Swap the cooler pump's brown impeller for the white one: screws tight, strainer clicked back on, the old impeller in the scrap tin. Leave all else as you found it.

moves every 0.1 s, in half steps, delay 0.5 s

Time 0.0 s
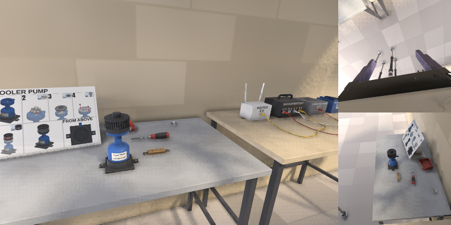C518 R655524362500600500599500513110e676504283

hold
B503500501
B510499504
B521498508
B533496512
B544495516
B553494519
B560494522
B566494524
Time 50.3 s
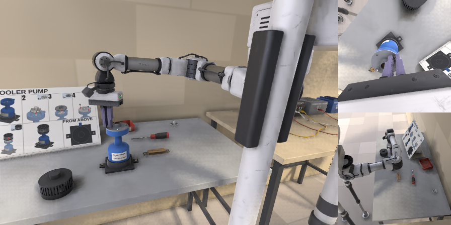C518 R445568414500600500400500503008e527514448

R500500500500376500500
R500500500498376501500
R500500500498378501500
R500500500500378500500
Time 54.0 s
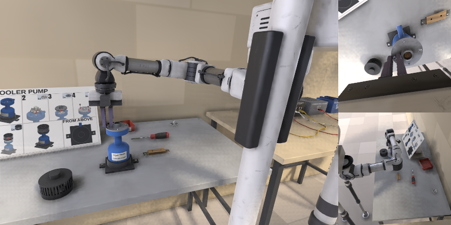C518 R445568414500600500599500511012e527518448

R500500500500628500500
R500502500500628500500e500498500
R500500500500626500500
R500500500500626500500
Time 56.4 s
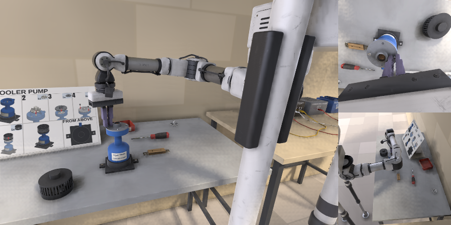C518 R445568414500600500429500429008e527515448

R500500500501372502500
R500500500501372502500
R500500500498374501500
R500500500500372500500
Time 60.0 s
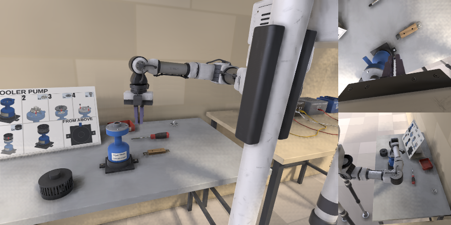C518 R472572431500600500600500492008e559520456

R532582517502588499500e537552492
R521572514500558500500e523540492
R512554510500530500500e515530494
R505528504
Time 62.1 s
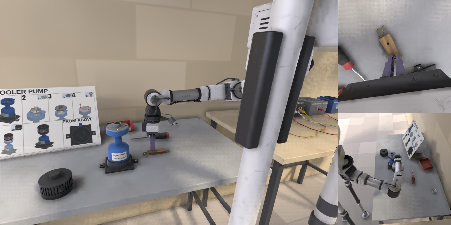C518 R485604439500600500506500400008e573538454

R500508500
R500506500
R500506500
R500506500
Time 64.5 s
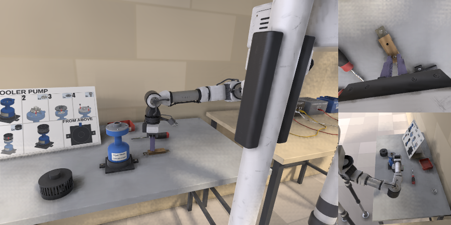C518 R485604439500600500505500400014e573538454

R470438473499614498500
R470440473499614498500
R467438472500614500505e455446501
R464438469500614500500e455430501
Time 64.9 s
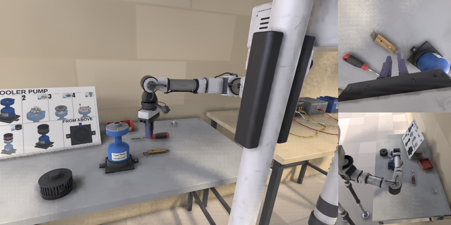C518 R481587436500600500455500411017e570532455

R454440461500606500500
R447452451499592498500
R449472455500562500500
R461496464500532500500
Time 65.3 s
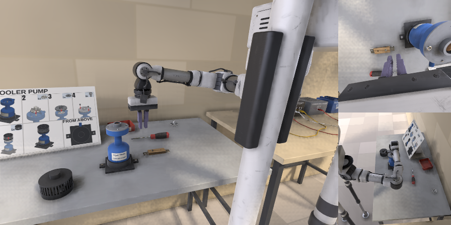C518 R475574430500600500405500470012e561529456

R478506480500512500500
hold
hold
hold
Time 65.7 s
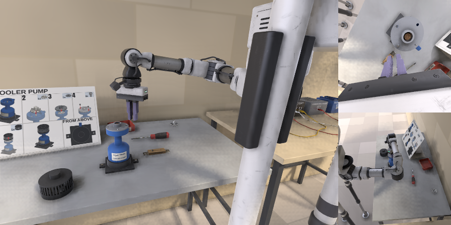C518 R465563422500600500407500537012e550517455

R500506500500514500500
R500510500500530500500
R500514500500540500500e500510500
R501514502500538500500
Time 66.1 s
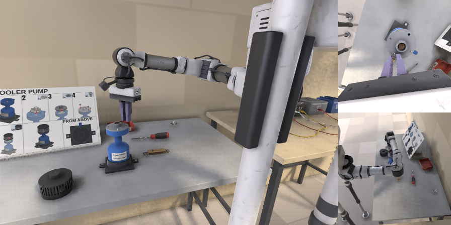C518 R461564419500600500411500546012e543515454

R501516502500526500500
R500514500
R500512500
R500508500500500500488
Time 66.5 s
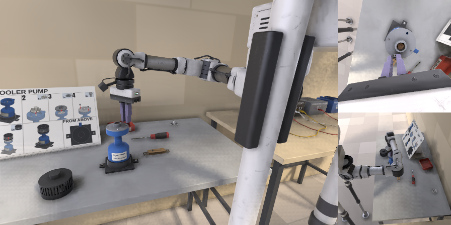C518 R461565419500600500418500557012e543516454

hold
hold
hold
hold
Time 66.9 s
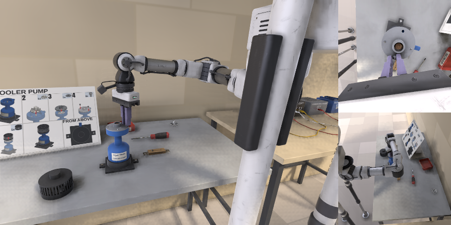C518 R461568419500600500427500569012e543517454

hold
R500500500500492500500
R500500500498452501500
R500500500498408501500
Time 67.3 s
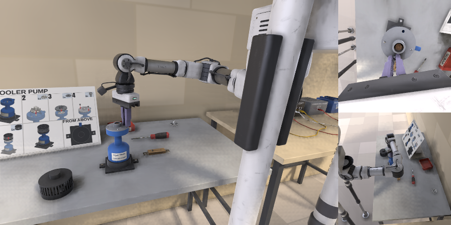C518 R461569419500600500427500569008e543518454

R500500500500382500500
R500500500500376500500
R500500500500376500500
R500500500500376500500
R502500499501376502500e501512502
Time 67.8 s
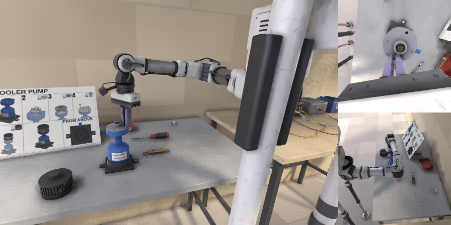C518 R461569419500600500415500552008e544518454

R502500499499376503500
R502500499498376501500
R502500499499376498500
R502500499500376500500
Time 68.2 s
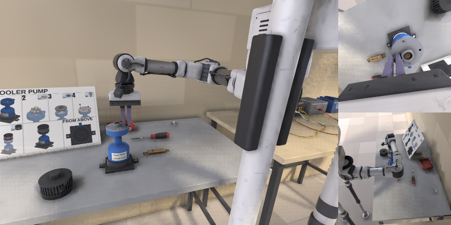C518 R461569419500600500405500470008e543519454

R503500501500376500500
R503500501500376500500
R503500501500378500500e497504499
R503500501500378500500
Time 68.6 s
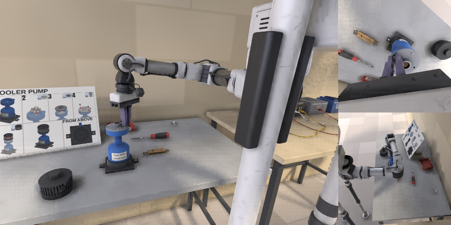C518 R461569419500600500461500408008e543520454

R501500502500376500500
R501500502502376499500
R501500502502376499500
R501500502500376500500
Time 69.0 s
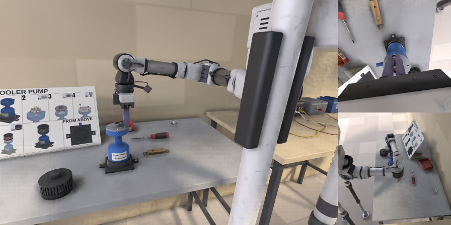C518 R461569419500600500544500410008e543520454

R501500502500376500500
R501500502500376500500e502510499
R501500502501376502500
R501500502500378500500
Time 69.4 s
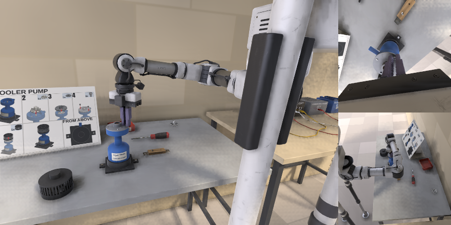C518 R461569419500600500597500474008e543521454

R501500502500378500500
R501500502500376500500
R500500500500382500514e497504499
R500500500500416500504
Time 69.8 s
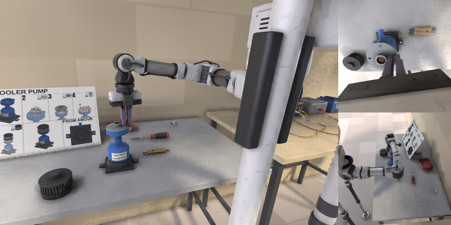C518 R461568419500600500582500557008e543521454

R500500500500454500500
hold
hold
R500500500500500500500
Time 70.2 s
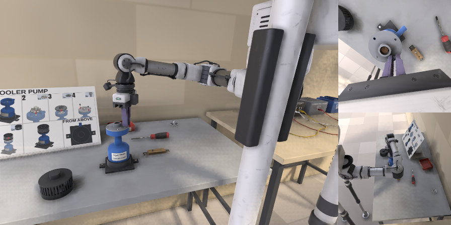C518 R461568419500600500511500599008e543521454

hold
hold
hold
hold
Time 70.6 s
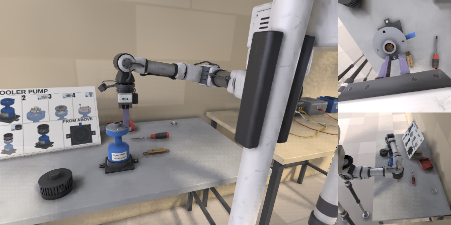C518 R461568419500600500481500598017e543522454

R498500501500548500500
R500500500500596500500
R500500500500624500500e500498500
R500500500500626500500
R500500500500626500500e500502500
R500500500500624500500
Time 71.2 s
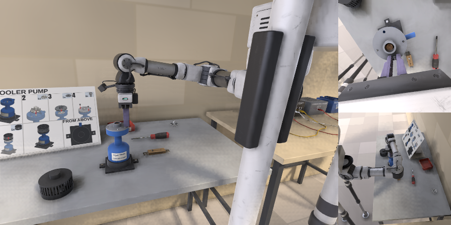C518 R461568419500600500483500598012e543522454

R500500500499624498500
R500498500499626498500
R500500500500626500500
R500500500500626500500
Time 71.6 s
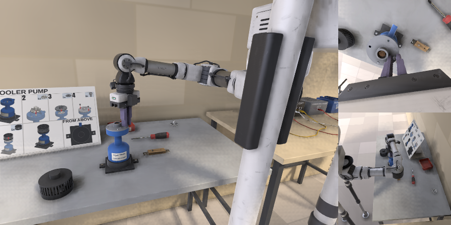C518 R461568419500600500562500579012e543521454

R500500500500624500500
R500500500500624500500e498510501
R500500500500624500500
R500500500500626500500
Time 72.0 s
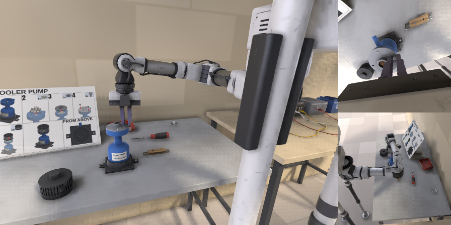C518 R461568419500600500600500504012e543520454

R500500500499626498500e498498501
R500500500500626500500
R500500500500626500500e500500500
R500500500502626499500
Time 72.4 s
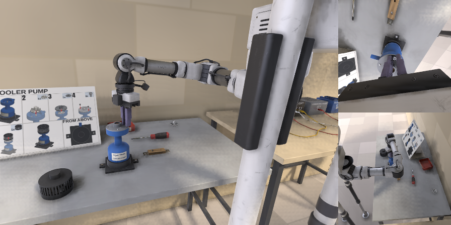C518 R461568419500600500568500426012e543519454

R500500500499624498500
R500500500500624500500e500500500
R500500500500626500500
R500500500500626500500
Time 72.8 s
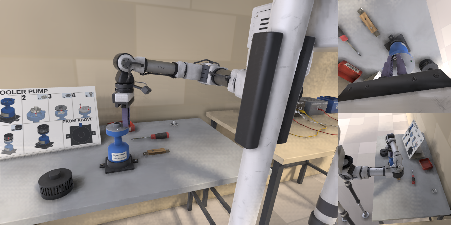C518 R461568419500600500487500401012e543520454

R500500500500626500500
R500500500500624500500e500500500
R500500500499624498500
R500500500499618498495
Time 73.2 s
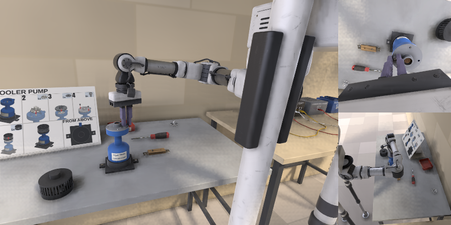C518 R461568419500600500416500446012e543519454

R500500500500578500500
R500500500500532500500
hold
hold
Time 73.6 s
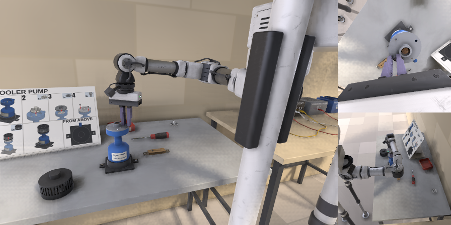C518 R461568419499600500404499529012e544518454

hold
R500500500500492500497
R500500500500452500500
R500500500500408500500
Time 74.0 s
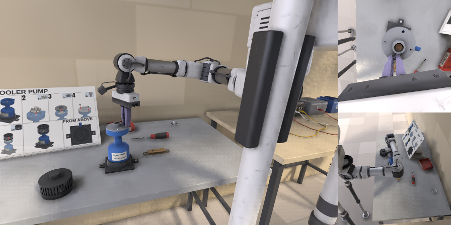C518 R461568419500600500427500568008e544518454

R500500500500382500500e497508499
R500500500501378502500
R500500500501376502500
R500500500500376500500
R500500500500376500500
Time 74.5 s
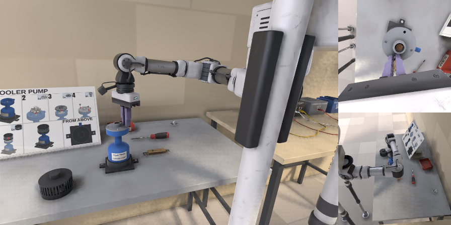C518 R461568419500600500419500559008e544518454

R500500500500376500500
R500500500501376502500
R500500500500376500500e501508502
R500500500500376500500
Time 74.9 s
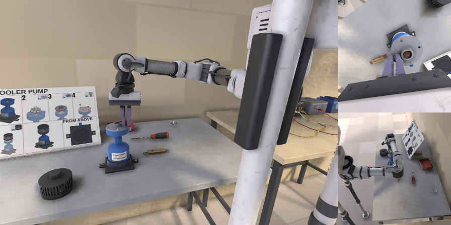C518 R461568419500600500402500480008e543519454

R500500500500376500500
R500500500498376501500
R501500502498376501500
R501500502500376500500e500506500
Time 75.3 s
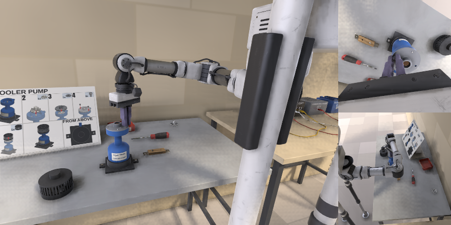C518 R461568419500600500451500413008e543519454

R500500500500378500500
R500500500500378500500
R500500500500376500500
R501500502500376500500
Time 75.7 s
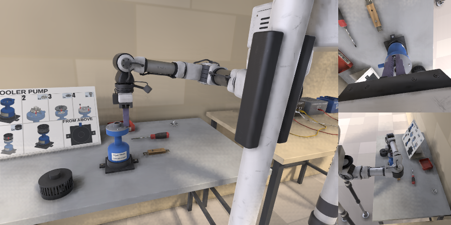C518 R461568419500600500534500406008e543520454

R501500502500376500500
R500500500500376500500
R500500500500376500500e503510501
R500500500500376500500
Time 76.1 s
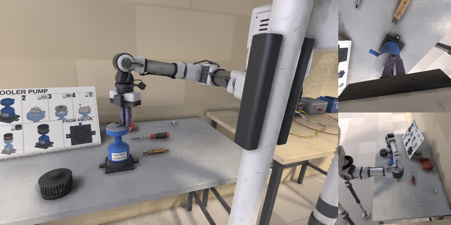C518 R461568419500600500593500464008e543521454

R500500500500376500500
R500500500500376500500
R500500500500384500504
R500500500500416500500
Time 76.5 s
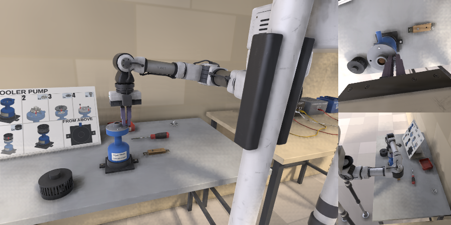C518 R461568419500600500588500548008e543520454

R500500500500454500500
hold
R500500500500496500500
hold
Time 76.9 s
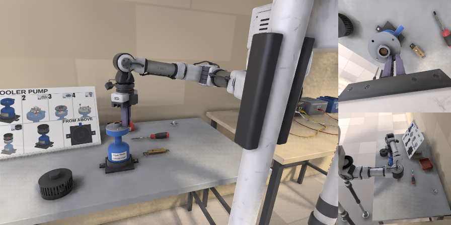C518 R461568419500600500521500598008e543521454

hold
hold
hold
R500500500500548500500
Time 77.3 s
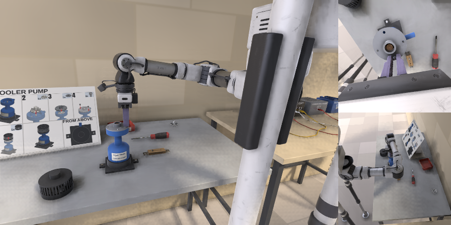C518 R461568419500600500481500598012e543521454

R500500500500596500500e503502501
R501500502500624500500
R500500500500624500500
R500502500500626500500e500502500
R500500500500626500500
R500500500500626500500
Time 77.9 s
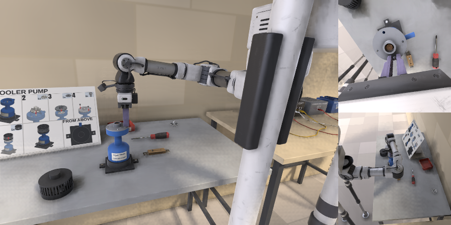C518 R461568419500600500491500600012e543521454

R500498500500624500500
R500500500500624500500e503502501
R500500500500626500500
R500500500500626500500
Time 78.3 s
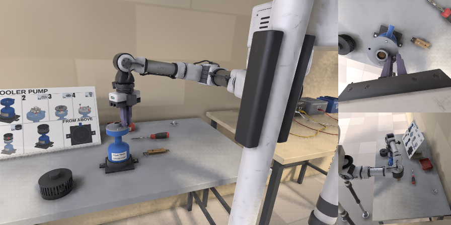C518 R461568419500600501570500572012e543521454

R500500500500626500500e501498502
R502500499500624500500
R500500500500624500500
R500500500500626500500e501498502
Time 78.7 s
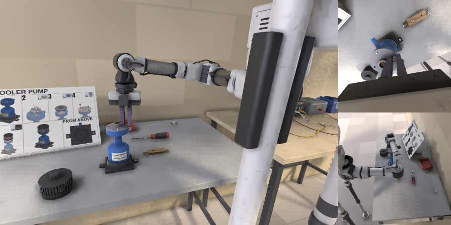C518 R461568419500600500600500493012e543520454

R500500500500626500500
R500500500500626500500
R500500500500624500500e498500501
R500500500500624500500
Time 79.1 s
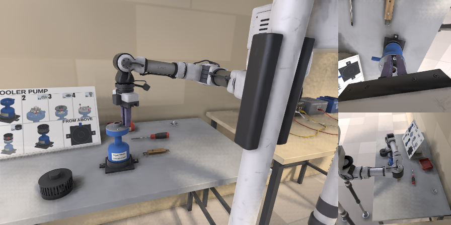C518 R461568419500600500559500419012e543520454

R500500500500626500500
R500500500500626500500
R500500500500626500500e500498500
R500500500499624498500
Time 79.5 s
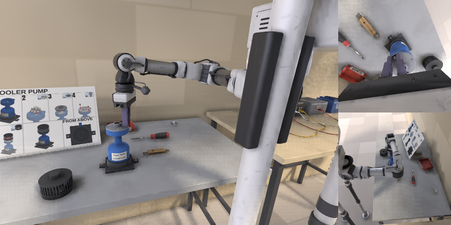C518 R461568419500600500476500403012e543519454

R500500500499624498500
R500500500500626500500
R500500500500618500495e503498501
R500500500500578500500
